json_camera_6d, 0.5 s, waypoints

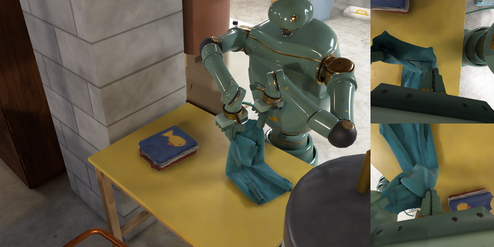R 174 46 1494, 5 68 73, -87 39 -30, 3. L 297 5 1545, -16 75 64, 85 -23 47, 4. Base. Camera 1098, -3 -82 -58
{"right": {"position": [0.174, 0.046, 1.494], "rotation": [0.488, 0.626, -0.608, -0.872, 0.388, -0.300], "gripper": 0.003}, "left": {"position": [0.297, 0.005, 1.545], "rotation": [-0.500, -0.622, 0.602, 0.851, -0.227, 0.473], "gripper": 0.004}, "base": [0.000, 0.000, 0.000]}

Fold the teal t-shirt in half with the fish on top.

{"right": {"position": [0.174, 0.046, 1.494], "rotation": [0.488, 0.626, -0.608, -0.872, 0.388, -0.300], "gripper": 0.004}, "left": {"position": [0.297, 0.005, 1.545], "rotation": [-0.501, -0.622, 0.602, 0.851, -0.228, 0.473], "gripper": 0.004}, "base": [0.009, 0.049, 0.000]}
